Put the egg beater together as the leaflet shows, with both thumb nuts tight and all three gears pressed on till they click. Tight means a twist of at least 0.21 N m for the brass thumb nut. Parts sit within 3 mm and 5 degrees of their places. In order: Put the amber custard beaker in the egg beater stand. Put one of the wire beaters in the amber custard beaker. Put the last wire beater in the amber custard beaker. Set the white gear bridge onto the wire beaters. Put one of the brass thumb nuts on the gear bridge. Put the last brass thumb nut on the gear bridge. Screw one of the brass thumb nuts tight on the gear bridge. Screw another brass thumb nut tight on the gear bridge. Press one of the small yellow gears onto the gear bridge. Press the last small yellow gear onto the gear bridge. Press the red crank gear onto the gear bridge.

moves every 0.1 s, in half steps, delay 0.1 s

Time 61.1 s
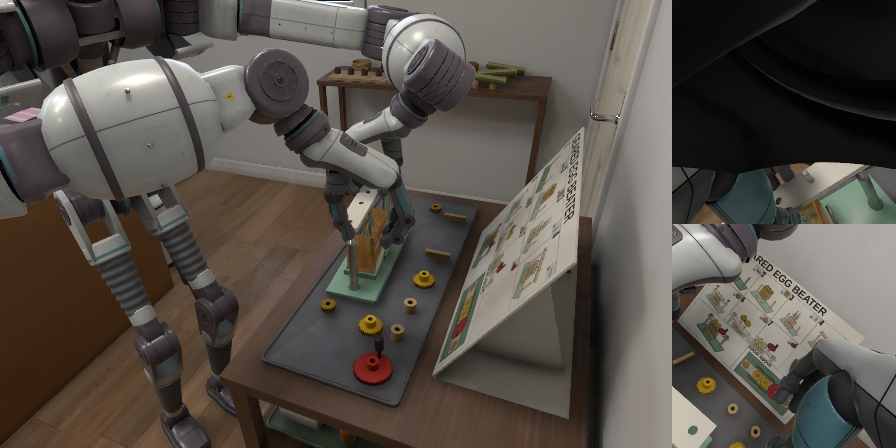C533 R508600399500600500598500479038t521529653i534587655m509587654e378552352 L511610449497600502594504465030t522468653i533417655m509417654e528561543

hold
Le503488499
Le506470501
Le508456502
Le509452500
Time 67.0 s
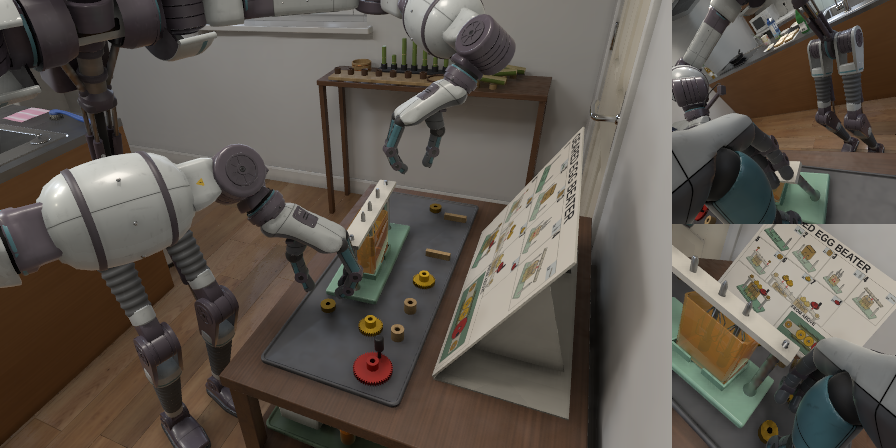C533 R489635412504600499598496479038t521529653i534587655m509587654e364573353 L538611477497600499595504531038t521471653i534413655m509413654e525539580

L549548550500462500500e476510555
L545556546500462500500e477512549
L536566537500460500500e481512540
R500504500500500500500 L525576527500462500500e484514534
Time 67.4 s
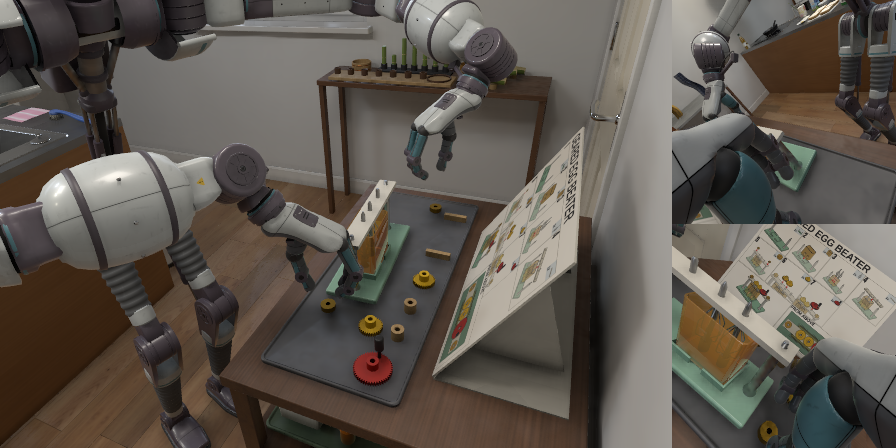C533 R489635412504600499598496479038t521529653i534587655m509587654e364573353 L549623489497600499581503559038t521471653i533413655m509413654e519542593

L516570517498466499500
L507556508499474497500
L501530503499486497500
L498510499
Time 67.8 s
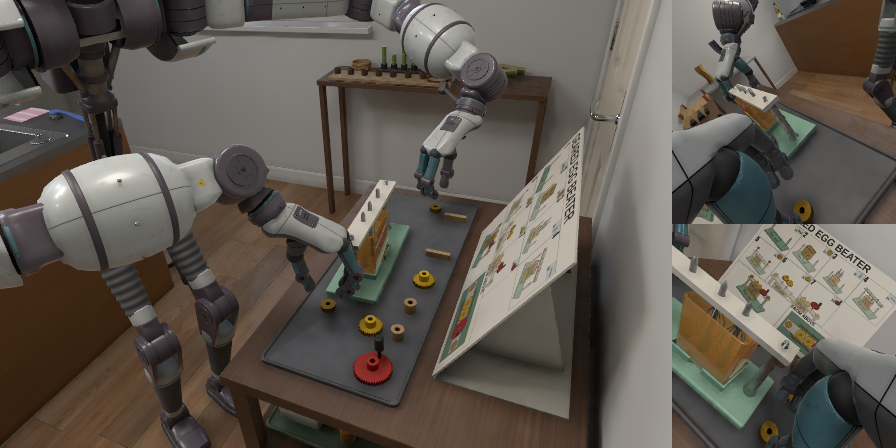C533 R489635412504600499598496479038t521529653i534587655m509587654e364573353 L553636492497600498567503574038t521471653i533413655m509413654e518545596

hold
hold
hold
R500518500
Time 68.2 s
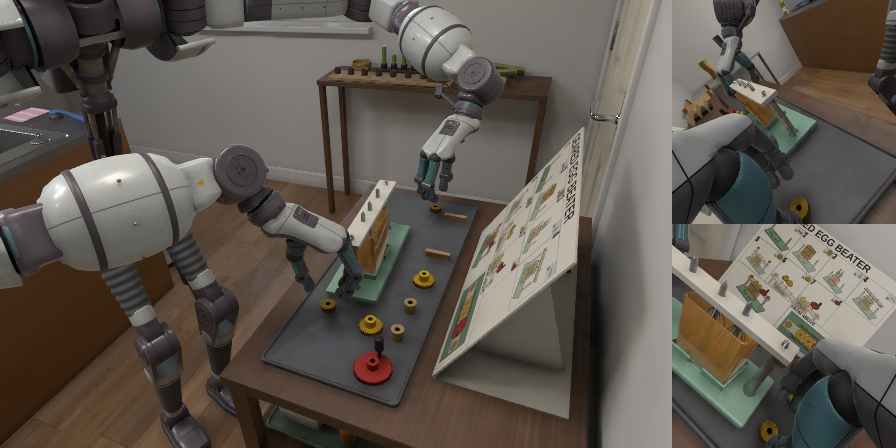C533 R489635412504600499598496479038t521529653i534587655m509587654e364573353 L552637492498600498565503576038t521471653i533413655m509413654e517545597

R500536500
R500546500
R501540498e497516507
R500530500e497510505
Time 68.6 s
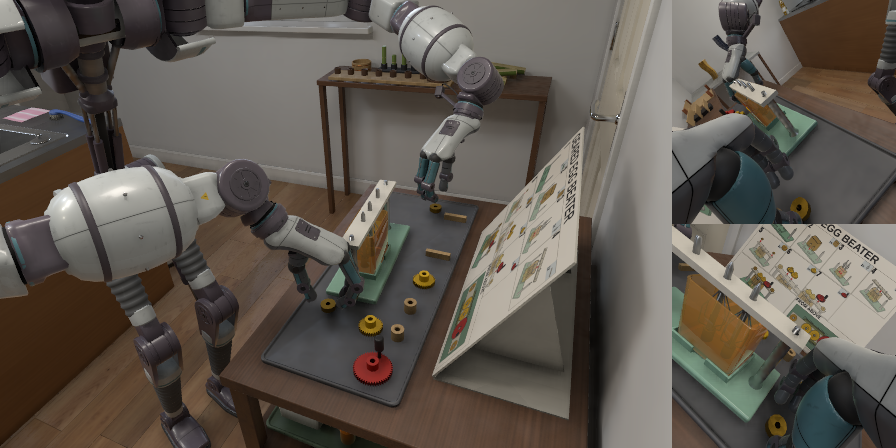C533 R489642412503600500598497479038t521529653i534587655m509587654e364577354 L552637492498600498565503576038t521471653i533413655m509413654e517545597

R500516500e496506503
R499514502e497508501
R500508500e498504499
hold
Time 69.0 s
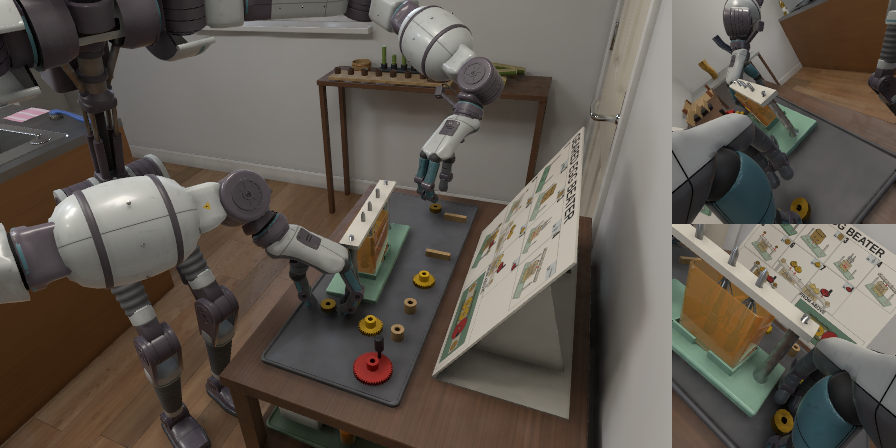C533 R489645412504600500598496479038t521528653i534587655m509587654e364578355 L552637492498600498565503576038t521471653i533413655m509413654e517545597

Rt500500501
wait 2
R500504500t500502500i500497500m500497500
R500500500i500499500m500499500
Rt501506499i500498500m500498500
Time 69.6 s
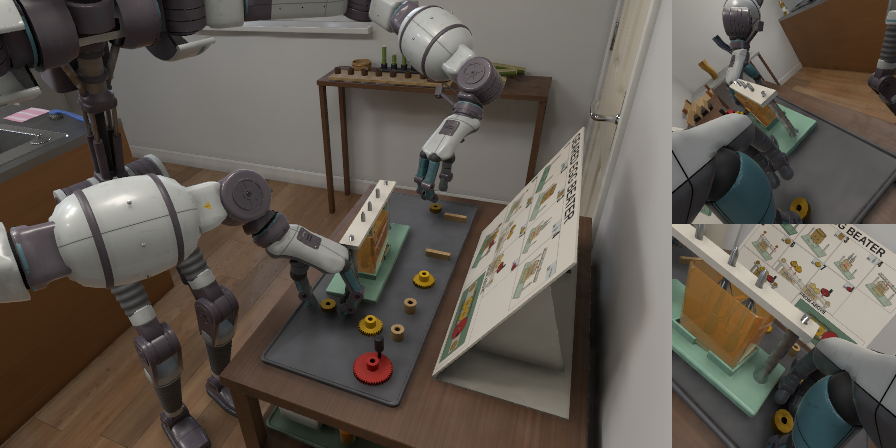C533 R489645412503600500598497479037t521529653i534587655m509587654e364578355 L552637492498600498565503576038t521471653i533413655m509413654e517545597

Rt501511498i500496499m500497499
Rt501512498i499495499m500495499
R498498499i499495499
Rt500506499i500496500m500496500
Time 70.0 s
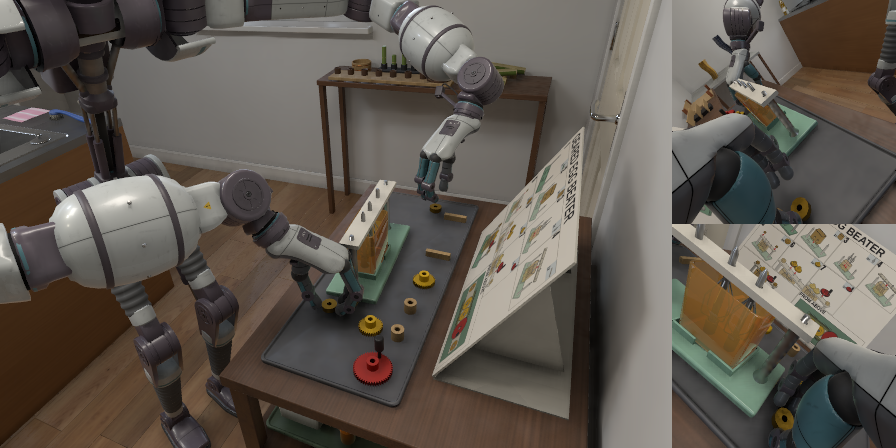C533 R489645412504600499598496479024t522538652i533582654m509583653e364578355 L552637492498600498565503576038t521471653i533413655m509413654e517545597

Rt500505499i500496499m500497499
Rt500506499i500495499m500496499
Rm500496499
Rt501507498
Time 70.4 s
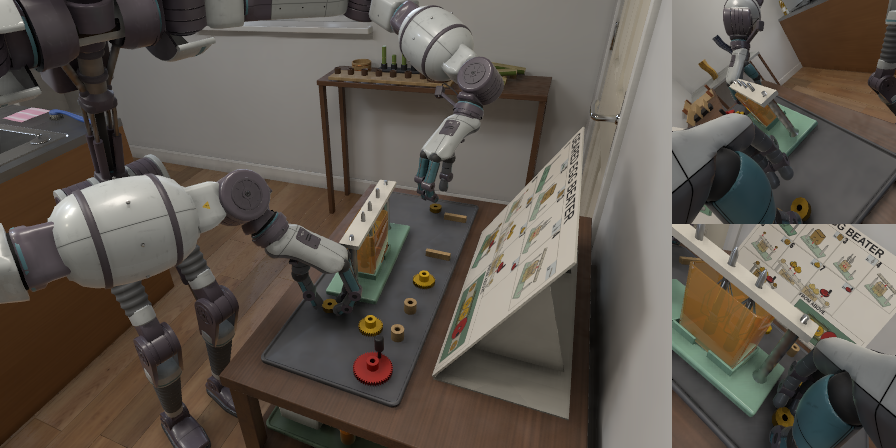C533 R489645412504600499598496479020t522540652i533580654m509581653e363578355 L552637492498600498565503576038t521471653i533413655m509413654e517545597

Rt501508498m500496499
R500496500i499496499 L500502500
R500468500i499495499 L500518500
R502438501 L500534500
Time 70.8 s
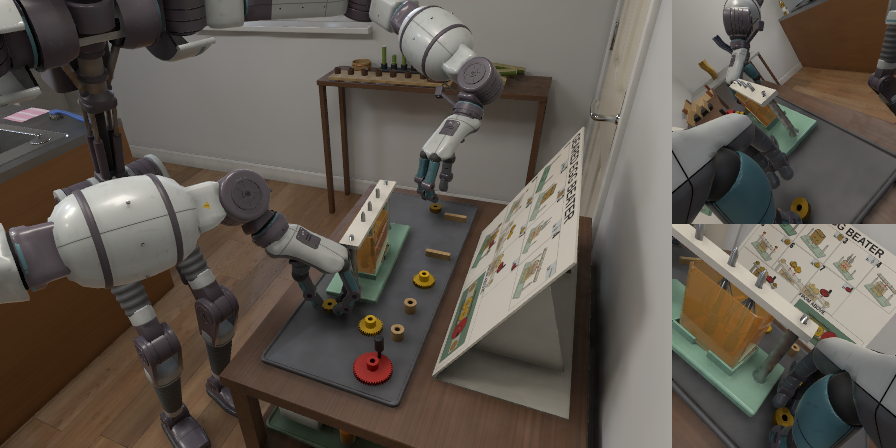C533 R489645412504600499598496479020t522540652i533580654m509580654e364578355 L552637492498600498565503576038t521471653i533413655m509413654e517545597

R503418499e504456486 L500544500
R501414498e505450485 L499542502
R500418500500496500500e504452486 L500530500
R499430502500488500500e502458487 L500520500
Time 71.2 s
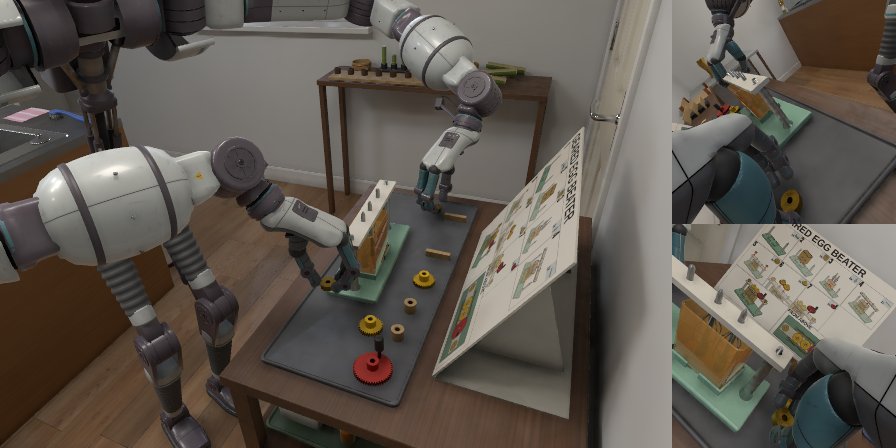C533 R489629411504600499598496479019t522540652i533580654m509580654e364570352 L553645492498600498565503576038t521471653i533413655m509413654e518547595

R502448501500478500500 L500510500
R501470498501468503500 L500508500
R501480498501464503500
R504480497501462503500 L500508500
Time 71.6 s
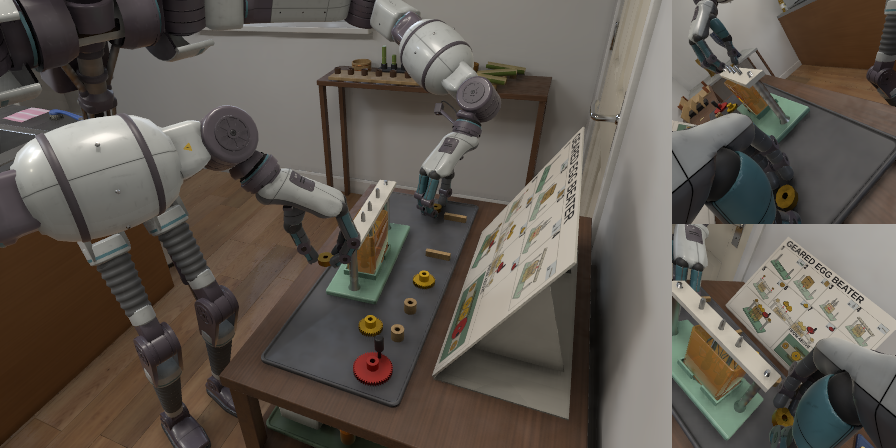C533 R489618412504600499600496494019t522540652i533580654m509580654e363562350 L553647492499600498565502576038t521471653i533413655m509413654e518548594

R503482499500462500500
R503480499500462500500e496468494
R503480499502462501500
R504478500502462501500
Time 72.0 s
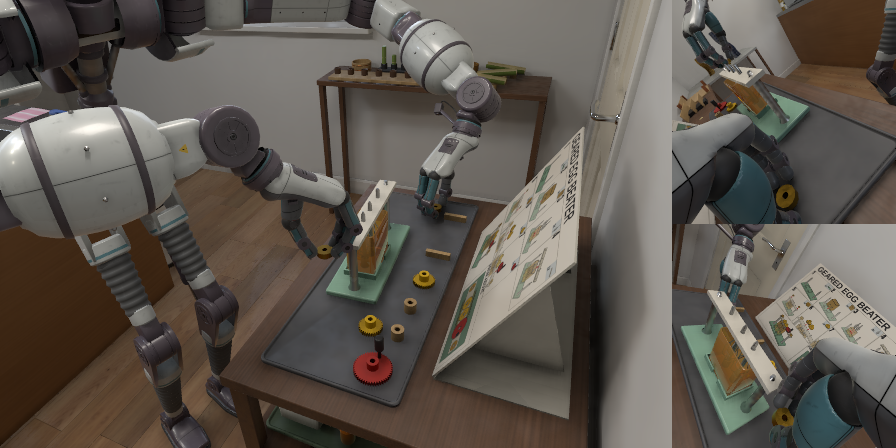C533 R489614412503600499598497522019t522540652i533580654m509580654e362556348 L553647492499600498565502576037t522471653i533413655m509413654e518548594

R504482500501464503500 Lt499501501
R504480500501464503500
R504480500502462501500
R504482502502462501500
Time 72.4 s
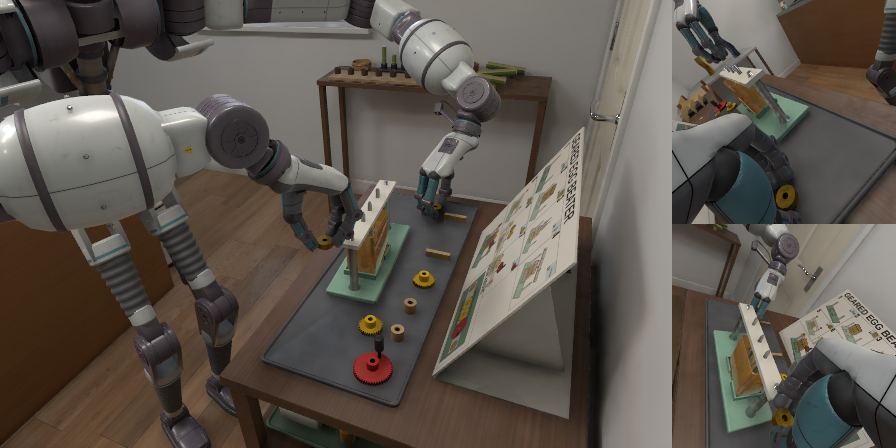C533 R489610412503600500588498547019t522540652i533580654m509580654e364552348 L553647492499600498565502576037t522471653i533413655m509413654e518548594

R506480501500462500500e522494504
R506482501499462502500e526494506
R507480503501462503500e530498507
R508480506502462501500 Lt499502500
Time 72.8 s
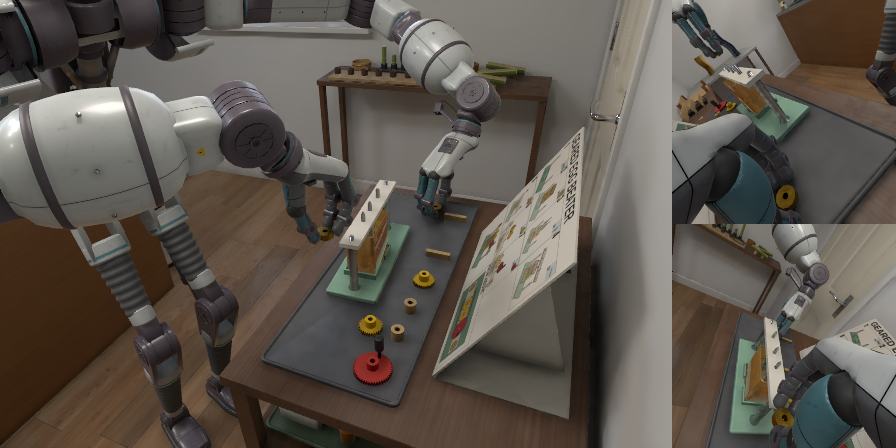C533 R490606412503600501571497570019t522540652i533580654m509580654e367552349 L553647492499600499565502576037t522471654i533413655m509413654e518548594

R509482504502464501500
R511484505499464502500
R514488509499462502500
R515492511499462502500
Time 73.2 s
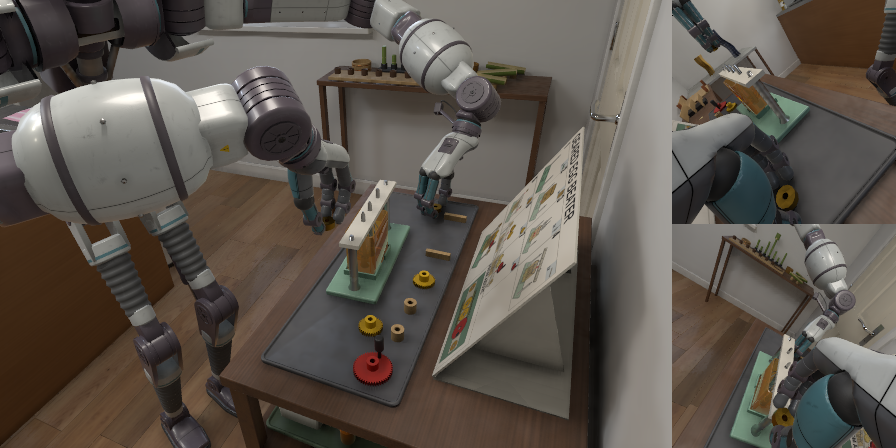C533 R492601414502600502546497589019t522540652i533580654m509580654e377553352 L553647492499600499565502576038t522471653i533413655m509413654e518548594

R517496510501464503500e551500518 Lt498501500
R517502510499464502500e554498521
R516508512499462502500e553502523 Lt498502500
R516508512500462500500e552504525
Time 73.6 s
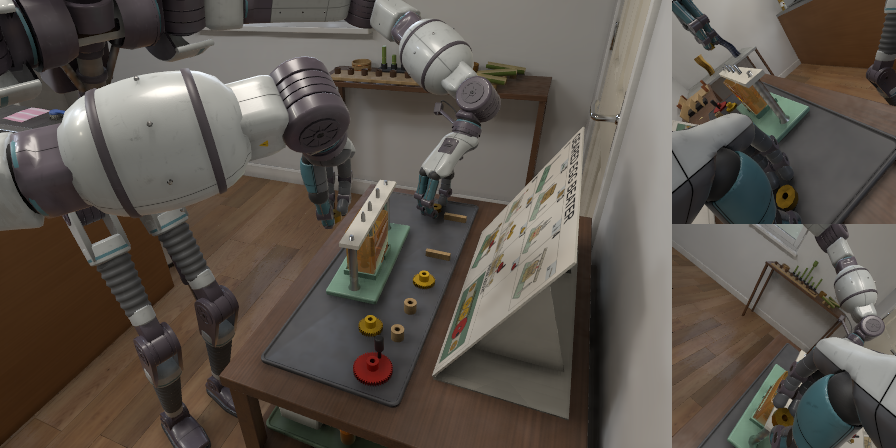C533 R494601416502600503520497598019t522540652i533580654m509580654e388554356 L553647492499600499565502576038t521471653i533413655m509413654e518548594

R515512511499462502500e552506525
R515512510499462502500e552504527
R515514510499464502500e551504528
R515512510500464500500e548502529
